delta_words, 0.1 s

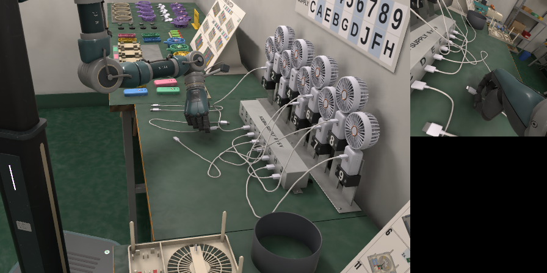R 35 653 1146, 24 97 -2, -5 0 -100, 0, tips 18 38 106, 20 52 108, 7 44 66, -10 40 59, -21 40 53. Base. Camera 1470, 2 51 86, 100 -4 0

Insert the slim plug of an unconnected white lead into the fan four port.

R up 5t501511494i501489493m500500498r500501498l500501499 B500500500
